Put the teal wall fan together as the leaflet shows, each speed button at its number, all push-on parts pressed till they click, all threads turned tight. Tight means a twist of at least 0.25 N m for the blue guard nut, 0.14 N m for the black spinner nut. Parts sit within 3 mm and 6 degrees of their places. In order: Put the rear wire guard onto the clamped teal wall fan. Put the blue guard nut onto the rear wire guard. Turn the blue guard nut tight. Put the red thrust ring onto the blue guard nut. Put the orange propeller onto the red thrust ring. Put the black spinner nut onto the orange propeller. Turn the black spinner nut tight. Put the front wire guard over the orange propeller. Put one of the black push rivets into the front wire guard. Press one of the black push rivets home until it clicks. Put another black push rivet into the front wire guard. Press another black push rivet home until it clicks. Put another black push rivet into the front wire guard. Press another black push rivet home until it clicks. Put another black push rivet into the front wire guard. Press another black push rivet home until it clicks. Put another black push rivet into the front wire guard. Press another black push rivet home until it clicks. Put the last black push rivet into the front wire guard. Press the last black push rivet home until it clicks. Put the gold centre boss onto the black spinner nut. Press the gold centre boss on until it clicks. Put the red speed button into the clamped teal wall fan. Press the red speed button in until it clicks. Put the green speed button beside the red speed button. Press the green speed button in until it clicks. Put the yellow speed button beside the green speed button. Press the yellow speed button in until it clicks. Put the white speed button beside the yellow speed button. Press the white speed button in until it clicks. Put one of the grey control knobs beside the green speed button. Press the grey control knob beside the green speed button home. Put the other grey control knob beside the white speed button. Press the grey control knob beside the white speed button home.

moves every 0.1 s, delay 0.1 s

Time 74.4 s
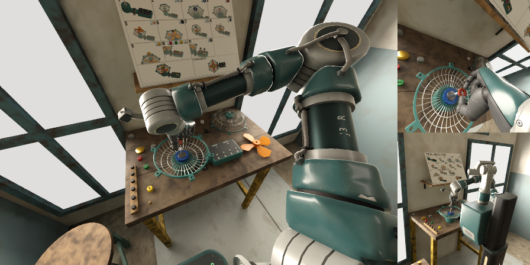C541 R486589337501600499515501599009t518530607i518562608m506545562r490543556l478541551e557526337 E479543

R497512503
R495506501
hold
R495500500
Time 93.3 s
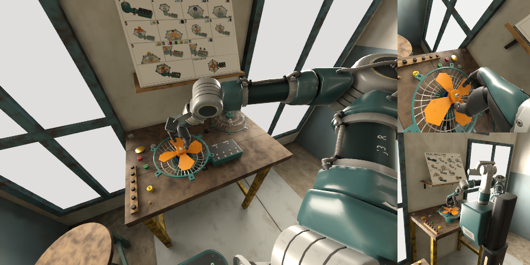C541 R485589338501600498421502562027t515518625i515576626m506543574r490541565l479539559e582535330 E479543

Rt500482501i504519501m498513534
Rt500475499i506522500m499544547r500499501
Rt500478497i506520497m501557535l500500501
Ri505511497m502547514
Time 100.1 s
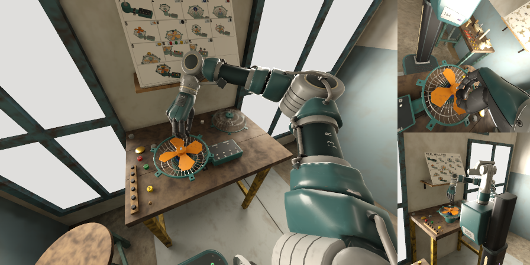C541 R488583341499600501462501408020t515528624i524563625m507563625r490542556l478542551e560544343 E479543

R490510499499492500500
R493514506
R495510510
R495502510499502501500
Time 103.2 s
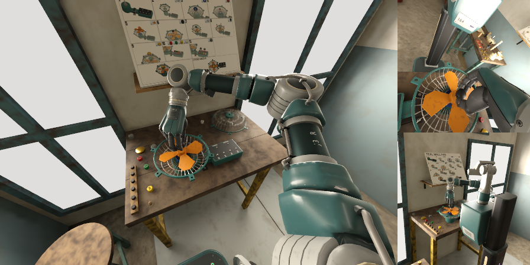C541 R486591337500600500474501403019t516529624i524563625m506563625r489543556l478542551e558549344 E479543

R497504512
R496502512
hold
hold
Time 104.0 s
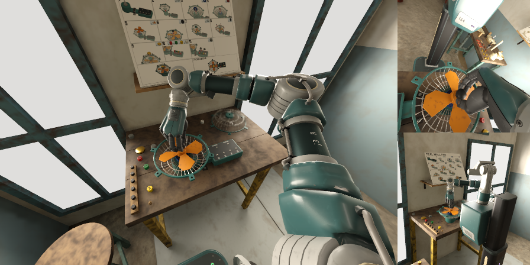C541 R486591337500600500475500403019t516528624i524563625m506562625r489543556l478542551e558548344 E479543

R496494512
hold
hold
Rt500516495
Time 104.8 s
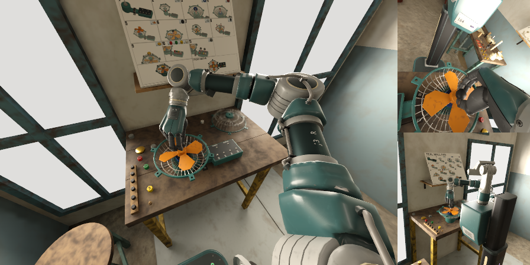C541 R486591337500600500474500403019t515529624i524563625m506563625r489543556l478542551e558548344 E479543

hold
hold
R497500512
R497502512500503500500
R496504512
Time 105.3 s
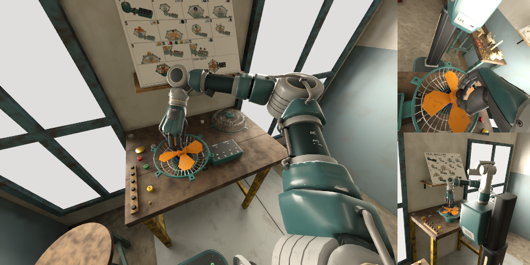C541 R485591337501600501474501403019t515529624i524563625m506563625r489543556l478542551e558548344 E479543

R496504512
hold
hold
hold
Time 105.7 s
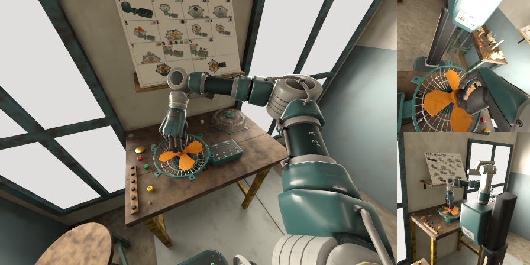C541 R485593337501600501474501403019t515529624i524563625m506563625r489543556l478542551e558549345 E479543

R496499512t502515496
R496500512499507501500t502514497i498492498
R497500511499525501500t502513497m500493498e546486481
R497499510499545501500m500494498e564484472
R498499509500557500500e571484465
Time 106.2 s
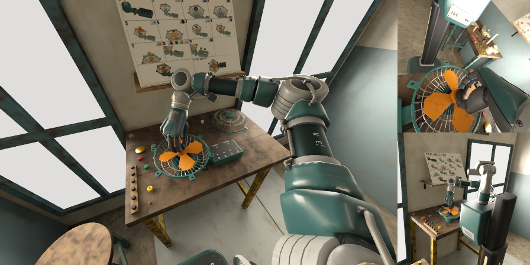C541 R486593337501600500456500410020t515528624i524563625m507563625r489543556l478542551e561549344 E479543

R498500507500559500500i499493498e569485461
R498501504500558500500t503513497e565483458
R498501503499556501500e557478457
R498501503499551501500
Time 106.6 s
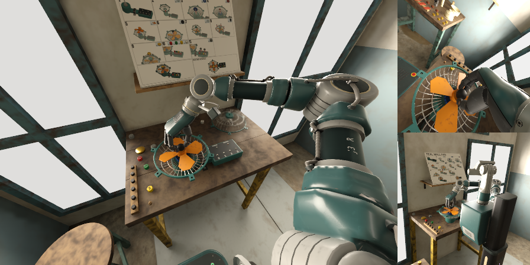C541 R485593337502600500405502468020t514528624i524562625m507563625r489543556l478542551e577546336 E479543

R498501503499546501500
R498501503500543500500e530478469
R498501502500542500500
R498502502499541500500e514472476
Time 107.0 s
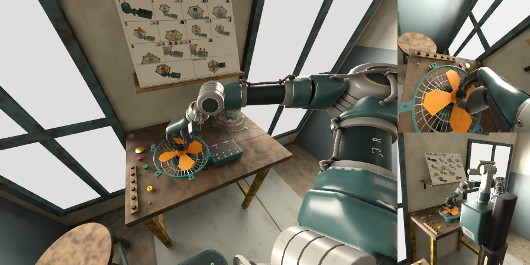C541 R485593338501600500405501531020t515528624i524563625m507563625r489543556l478542551e583539330 E479543

R498502502499542500500
R498502502499545499500
R498502502499549499500e483464492
R498502502500553499500
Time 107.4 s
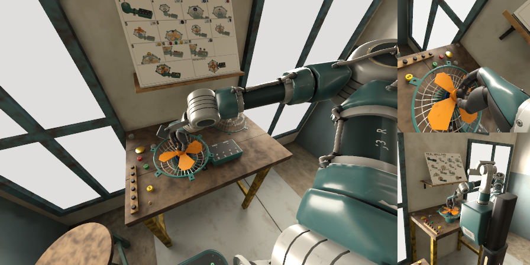C541 R485593338500600499446501584020t515528624i524563625m507563625r489543556l478542551e574527331 E479543

R497502501500556499500e456454494
R497502501500558499500
R497502501499559500500e449460489
R497502501499559500500
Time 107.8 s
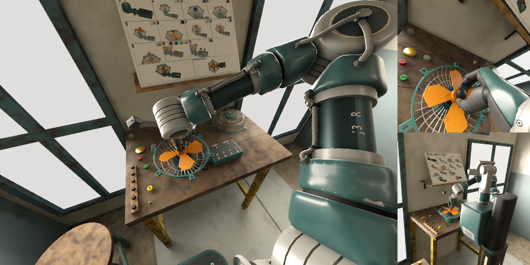C541 R485593338499600500521501598020t515528624i524562625m507562625r489543556l478542551e552517334 E479543

R497501501499557499500t503511498i499495499m499496499
R496501501499539499500t501504499i499498500m500499500
Rt500501500i500501500m500501500
R496502500t500500499i500502500m501502500
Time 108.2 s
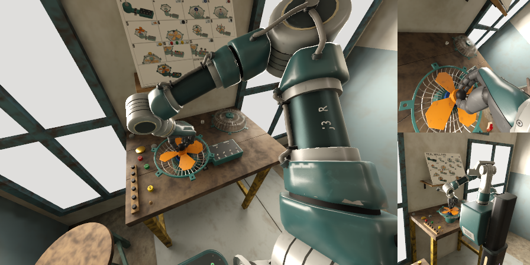C541 R486593338499600500569501573022t514526625i524562625m506562625r489543556l478542551e539515335 E479543

Rt501500500i500503500m500503500
Rt500499500i500503500m500503500
R494500501500498500500t500497500i500504500m500504500
R494500501499480500500
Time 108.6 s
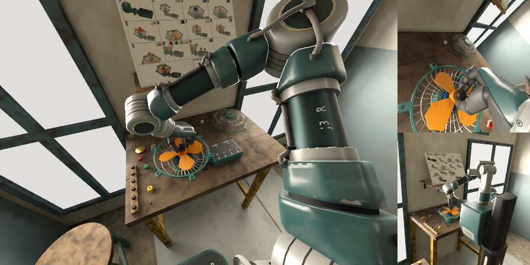C541 R486594338499600500569500573027t515524625i524566625m507565625r489543556l478542551e539516335 E479543

R494500501499459500500e544482482
R496499500499446501500t500501500i500501500m500502500r500498503l500499503e560487480
R495499499499443501500i500501500r500499503e569495479
R494499500499442501500i500501500e575506478
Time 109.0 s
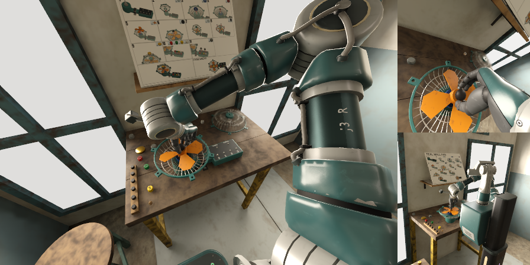C541 R486593338500600500519500598031t515522625i524568625m507569625r490542558l478541552e550516334 E479543

R493499500499442501500i500501500r500500502l501498503e576515475
R494499500499445501500r501497504l501498503e572518472
R494499499499449501500l501499503
R494498500499453501500r500498503
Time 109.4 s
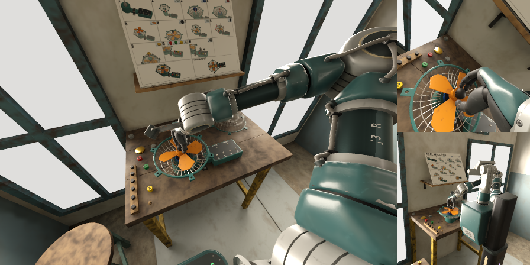C541 R486594338501600500445501583031t515523625i524569625m507569625r490540562l478539556e573526331 E479543

R495498501499456501500r500500502l501500502
R496497502499458501500
R497498502499458500500r500501501l500500502
R497498502499457500500r500501501e527527489
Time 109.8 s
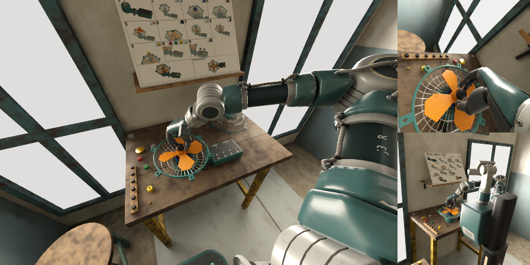C541 R485593338501600500404501530031t515523625i524569625m507569625r490539565l479539558e583536330 E479543

R498498502499456500500r500501501e521535495
R500497505499451500500e512533500
R499496508500447500500
R498497508500444500500
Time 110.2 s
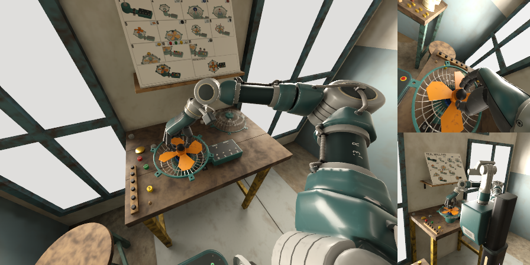C541 R485593338501600499407501464031t515523625i524569625m507569625r490540566l479539559e578551336 E479543

R497498508500443500500t500504499i500498500m499498500
R498498510500444501500t500506499i500496500m499496500e481493508
R497498511500448501500t500505500i500496500e482489506
R497498511500467500500t500499500i500495500m500496500
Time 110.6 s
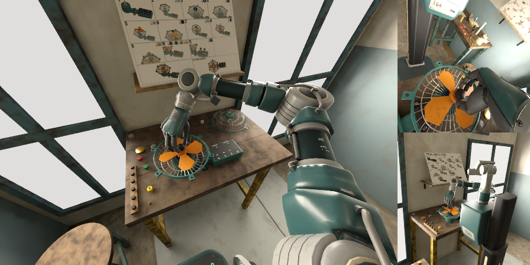C541 R485592337500600499452499412025t515527624i524567625m506566625r490540566l479539559e566554342 E479543

R497499511500487500500i499500500m500496500
Ri500501500m500496501
Rt500502500i500498500m500501500
Rt500507499i500495499m500499499r500500499l500500499
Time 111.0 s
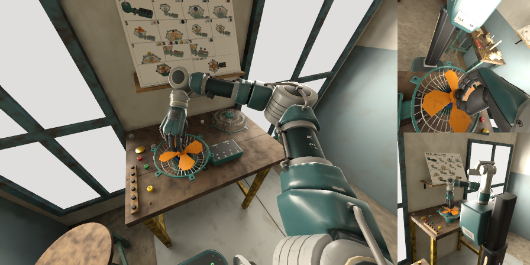C541 R485592337500600499473499404025t515525624i524566625m506564626r490540566l479539559e558554345 E479543

Rt501511498i499493499m500496498r500500497l501500497
Rt501508498i499495498
R497499511500503500500t501508498r500500497l501501497
R497499511500515500500i499495499r500500497
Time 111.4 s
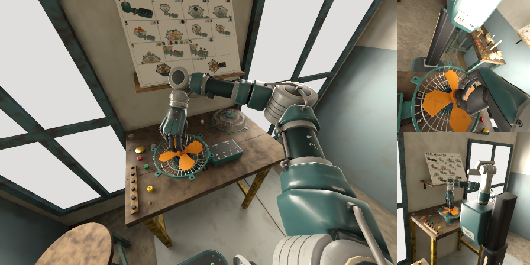C541 R485592337500600499473500404022t515528624i524564625m506564625r490540563l479539557e558554345 E479543

R497499510500535500500l500500498
R497499509500552500500r500500497l500500498e567485470
R497499507499558500500e570481464
R497499505499558501500t502510498i499494498m500495498r499501497l500501498
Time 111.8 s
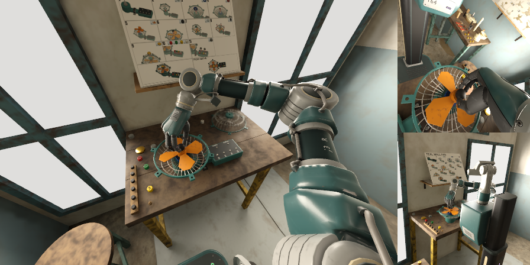C541 R485592337502600500424502435022t514528624i524564626m506564625r491540559l479540554e571552340 E479543

R498501502500557501500t502511498m500494498l500501498
R498501502500554501500t503512497i499494498e553480460
R497500503499550501500r500501499l500501499
R497500503499547501500
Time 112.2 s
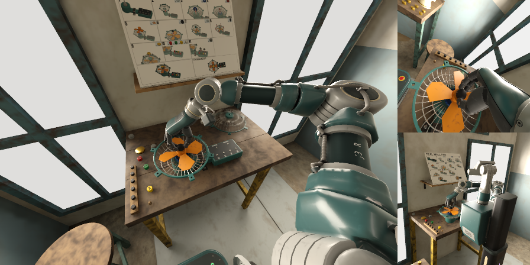C541 R485593337502600500400502495021t514528624i524563625m506564625r490541557l478541552e582548334 E479543

R497500503500545501500r500501499l500501499e525480475
R497500503500544501500
R497500502499545500500e507475487
R497500503499547500500e495468492
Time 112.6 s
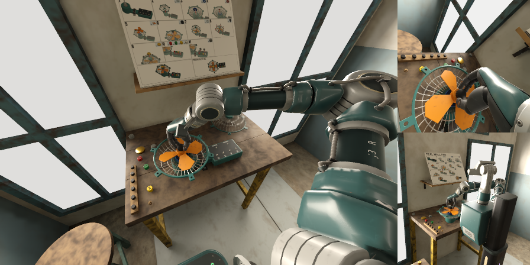C541 R485593338500600500416500554020t515528624i524563625m506564625r490542556l478542551e584542331 E479543

R497500503499549500500
R497500502500552500500e471461501
R497500502500556500500
R497500502500558499500e450456501
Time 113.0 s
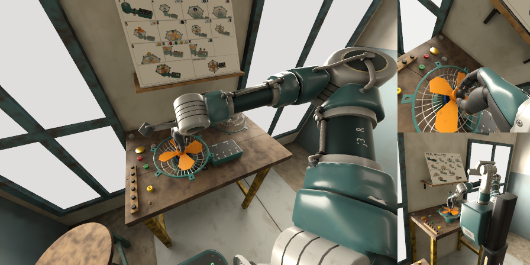C541 R485593338499600499470500595020t515528624i524563625m506563625r490542556l478542551e572533335 E479543

R497500502499559499500
R497500502499559499500e450459491
R497500501499557499500t501511497i500496499m500496498r500501500e455454482
R497499500499540499500t500505499i500499500m500499500e472457479
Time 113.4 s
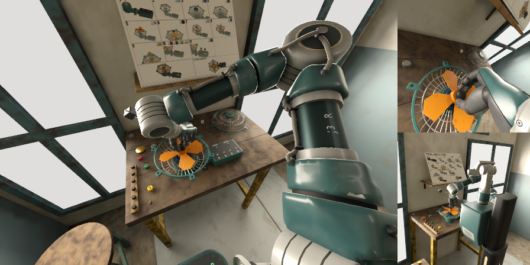C541 R486593338499600500556500583021t515526624i524562625m506562625r490542556l478542551e544521338 E479543

Rt500501500i500501500m500501500r500499500
R496500501499487500500t501500500i500502500m500501500r500499500
R496500501499462500500t501499500i500503500m500502500e540484484
R496500500498447500500i500503500m500503500e557489482
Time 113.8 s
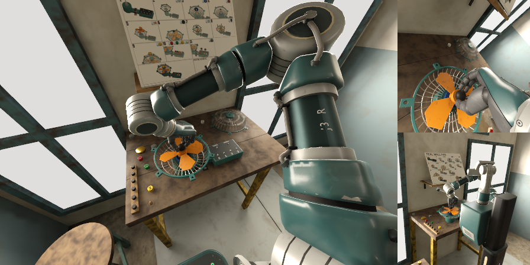C541 R486593338499600501557500582025t516524624i524563625m506563625r490542556l478542551e542519337 E479543

R495500500498442500500t499500499i500503500m500503500e566496480
R494500500499441500500e572505478
R494499499499441501500e575513474
R494499499499444501500e571518472
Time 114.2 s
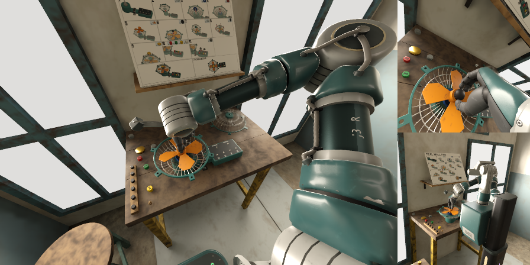C541 R486593339500600500482500598029t516523624i524567625m506567625r490542556l478542551e562524335 E479543

R494498499499446501500i500502500m500503500r500499502l500499501e564519470
R494498499499449500500r500499506l501498505
R494498500499453500500t500501500
R495497501499456501500t499501501l500499503
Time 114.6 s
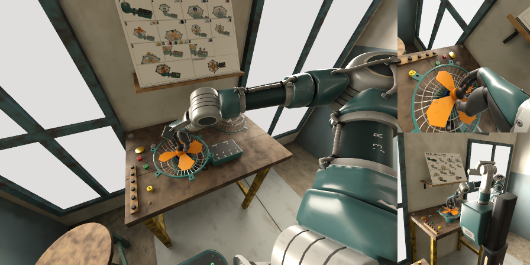C541 R485593338501600499417501555031t516523624i524569625m506569625r490540561l479540555e582536330 E479543

R496497502499457501500i500501501r500500502l500500502
R498497503499457501500r500500502e526523487
R498498503500455500500r500500502l500500502e519529494
R499498505499452500500r500500502
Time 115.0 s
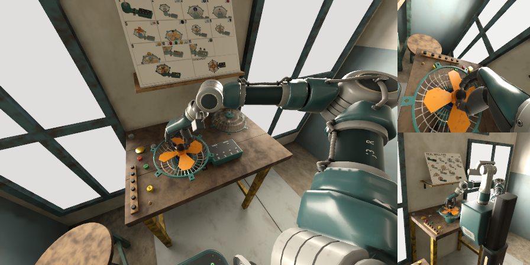C541 R485593337501600499400501499031t515524624i524570626m506570625r490541564l478540557e583546333 E479543

R498496507500448500500r500500502l500500502
R498497508500445501500
R498498509500444501500t500503500i500495500m500498501r500500501
R498499510500444500500t500505500i500493500m500496501l501499501
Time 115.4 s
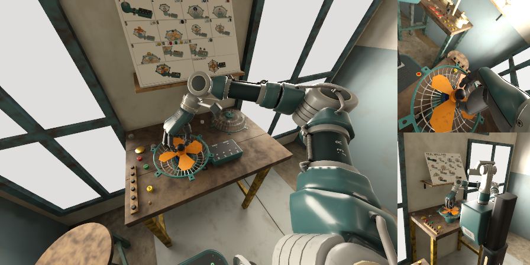C541 R485593338500600500422500438030t515524624i524570626m506570625r490541565l478540559e574552338 E479543

R497499511500448500500t500505500i500493499m500495500e480490507
R497499511500467500500t500501500i500498500m500494500
R497498511500491500500i499499499m500494499
R498499510500522499500t500500499m500497499
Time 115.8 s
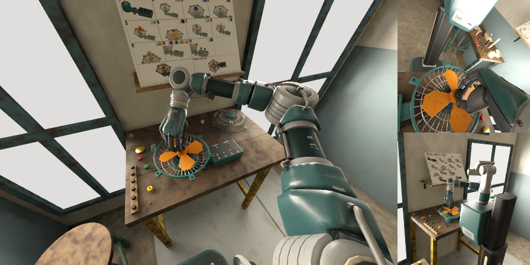C541 R485592337500600499472499404023t515526625i524565626m506564626r490540566l479539560e559554345 E479543

R498499509500545499500t500507499i499494499
R498499508500557500500t501513497i499493498m500497498r500500497l500501498e572484466
R498499506500559500500t502515496i499491498m500493497l501500497e569481462
R497499504500558500500r500500497l501500497e564481460
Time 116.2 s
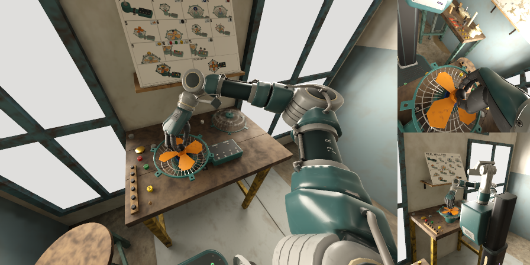C541 R485593338502600500424501435021t514528624i524564626m506564625r490540564l479539558e569553341 E479543

R497501502500556501500t503513497r500500497l501500497e558480459
R497500502500552502500r500500497
R497500502499548502500r500500497l500500498
R497500502499546501500r500500497l500500498e530480472
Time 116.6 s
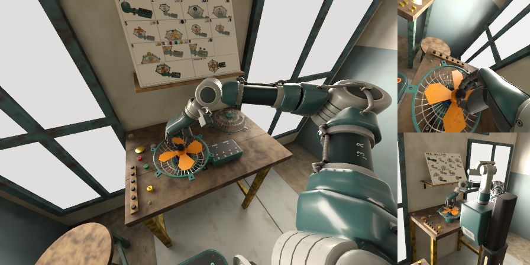C541 R485593338501600500400501504020t514528624i524563626m507564625r490540561l479539555e582548333 E479543

R497500501500545501500
R497500501500545500500t504514497r500501498l500501498
R497500502499546501500e501471489
R497500502499547500500
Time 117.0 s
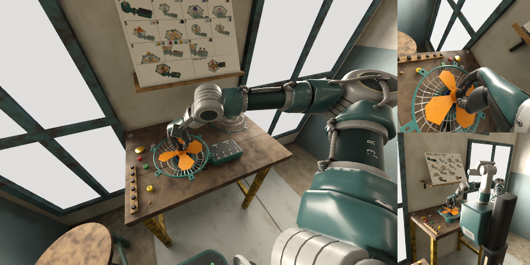C541 R485593338500600499427501568020t514528625i524563626m506563625r491541558l479540552e581540332 E479543

R496500501500549500500t503514496i499493498r499501499l500501499
R496500502500553500500e465461503
R496500502500557500500e453456502
R496500502500558499500r500501499l500501499e448458500
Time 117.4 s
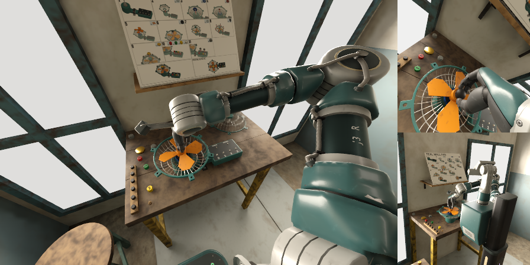C541 R485593338499600499490501599020t515528624i524563626m506562625r490542557l478541551e564530337 E479543

R496500501499558499500e449463497
R496500501499558500500e452456487
R496500501500550500500t502509498i499497499m500497499e461449477
R496500501500530499500t501502500i500499500m500499500e480457476
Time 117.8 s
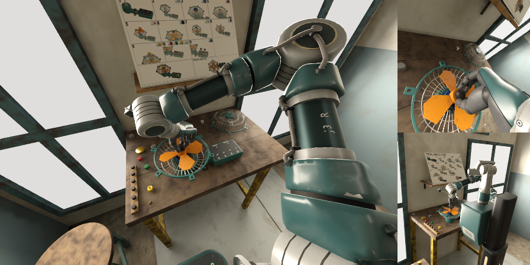C541 R486593338498600500556501583020t514527625i524562625m506562625r490542556l478542551e547524339 E479543

R496500501499503499500t501500500i500501500m500501500e505471481
R496501501498473500500t501499500i500502500m500502500e530481484
R495501501498453500500t501499500i500503500m500503500e549486483
R495500500499444500500t500499500i500504500m500503500e562493482
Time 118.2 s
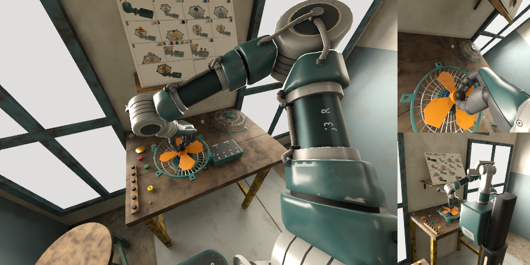C541 R486593338500600500549500587025t515523625i524564625m507564625r490542556l478542551e543518336 E479543

R495500499499442500500t500498499i500506500m500505500r500498502l500499501e570501480
R494499499499441501500t500499499r500499504l501498505e575510477
R494500499499442501500t500500499m500503500l500499504e575516473
R494499499499445501500t500502500r500499506l501498504e569518470
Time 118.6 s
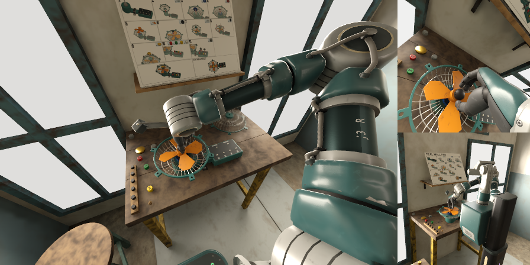C541 R486593338500600500473500596033t515522624i524570625m507569625r490541559l478540554e565525334 E479543

R494499499499448500500r500499505l501499504
R494498499499451500500r500499505l501499504
R495498500499454501500r500500502l500500502
R496498501499456501500r500500501l500500501
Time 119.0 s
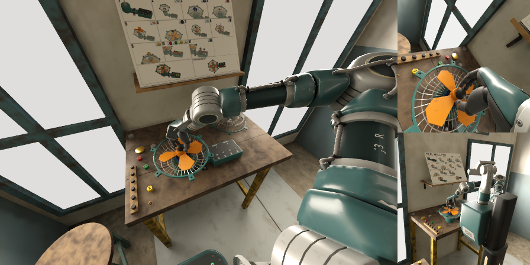C541 R485593338501600500417501556031t515524624i524570626m507570625r490540565l479539559e581534330 E479543

R497498502499457501500l500500501e527521485
R497497503499457500500e522525491
R499498504499454500500e515528496
R499497506499450500500
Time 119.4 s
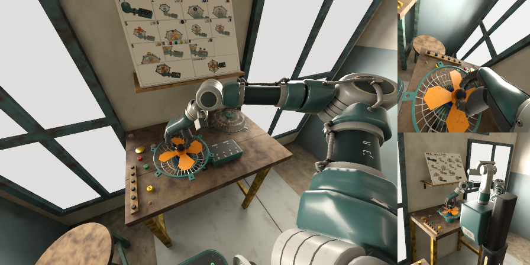C541 R485593337501600499400501499031t515524624i524570626m507570625r490540566l479539560e583544332 E479543

R498497508500446501500
R497497508500444501500
R497498509500444500500t500505500i500494500m500495500e484495508
R498498511500445500500e479489508
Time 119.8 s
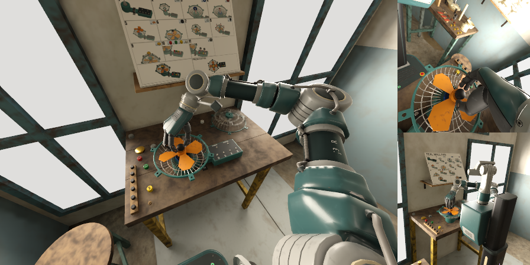C541 R485592338500600499428500430031t515524624i524570626m507569625r490540566l479539560e572553339 E479543

R497499511500457500500i500494500m500495500
R497500511500477500500t500499500i500499500m500495500
Rm500495500
Rt500504499i499496499m500500499
